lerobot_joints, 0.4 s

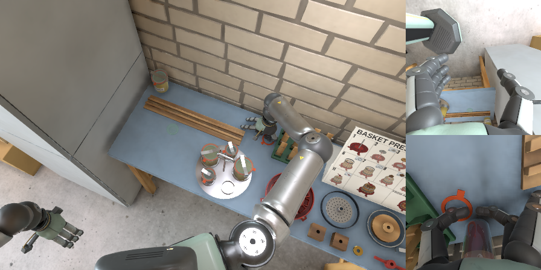R joints 85 63 -116 69 -61 9 67, 499 -563 0, -1 0 -100, 85 52 -1, 9, tips 0 -16 129, 23 102 130, 0 11 130, -23 103 129. L joints 136 63 -125 142 -80 18 17, 352 289 244, -1 0 -100, 83 55 -1, 94, tips 0 57 145, 23 -54 147, 0 -55 147, -23 -54 147. Torso joints 778. Base. Camera 57 -110 1291, 39 -14 -91, -36 -93 -1
{"right_j1.pos": 85.1, "right_j2.pos": 63.5, "right_j3.pos": -116.4, "right_j4.pos": 68.6, "right_j5.pos": -60.7, "right_j6.pos": 8.7, "right_j7.pos": 66.5, "right_grip.pos": 7, "right_thumb_x.pos": 0.0, "right_thumb_y.pos": -15.8, "right_thumb_z.pos": 128.6, "right_index_x.pos": 23.0, "right_index_y.pos": 101.8, "right_index_z.pos": 130.0, "right_middle_x.pos": 0.0, "right_middle_y.pos": 11.3, "right_middle_z.pos": 130.0, "right_ring_x.pos": -23.0, "right_ring_y.pos": 102.7, "right_ring_z.pos": 129.0, "left_j1.pos": 136.3, "left_j2.pos": 63.2, "left_j3.pos": -124.8, "left_j4.pos": 141.5, "left_j5.pos": -79.7, "left_j6.pos": 18.3, "left_j7.pos": 17.4, "left_grip.pos": 75, "left_thumb_x.pos": 0.0, "left_thumb_y.pos": 56.6, "left_thumb_z.pos": 144.8, "left_index_x.pos": 23.0, "left_index_y.pos": -54.1, "left_index_z.pos": 146.9, "left_middle_x.pos": 0.0, "left_middle_y.pos": -55.3, "left_middle_z.pos": 147.1, "left_ring_x.pos": -23.0, "left_ring_y.pos": -54.3, "left_ring_z.pos": 146.8, "t1.pos": 777.8, "forward.pos": 0.0, "left.pos": 0.0, "turn_left.pos": 0.0}

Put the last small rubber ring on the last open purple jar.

{"right_j1.pos": 84.9, "right_j2.pos": 63.3, "right_j3.pos": -116.4, "right_j4.pos": 68.4, "right_j5.pos": -60.5, "right_j6.pos": 8.8, "right_j7.pos": 66.5, "right_grip.pos": 0, "right_thumb_x.pos": 0.0, "right_thumb_y.pos": -9.9, "right_thumb_z.pos": 129.5, "right_index_x.pos": 23.0, "right_index_y.pos": 103.5, "right_index_z.pos": 129.1, "right_middle_x.pos": 0.0, "right_middle_y.pos": 4.4, "right_middle_z.pos": 130.9, "right_ring_x.pos": -23.0, "right_ring_y.pos": 102.6, "right_ring_z.pos": 129.1, "left_j1.pos": 136.3, "left_j2.pos": 63.2, "left_j3.pos": -124.8, "left_j4.pos": 141.5, "left_j5.pos": -79.7, "left_j6.pos": 18.3, "left_j7.pos": 17.5, "left_grip.pos": 75, "left_thumb_x.pos": 0.0, "left_thumb_y.pos": 57.4, "left_thumb_z.pos": 144.8, "left_index_x.pos": 23.0, "left_index_y.pos": -54.1, "left_index_z.pos": 146.8, "left_middle_x.pos": 0.0, "left_middle_y.pos": -54.9, "left_middle_z.pos": 147.1, "left_ring_x.pos": -23.0, "left_ring_y.pos": -54.7, "left_ring_z.pos": 146.8, "t1.pos": 777.7, "forward.pos": 0.1, "left.pos": -0.1, "turn_left.pos": 0.0}
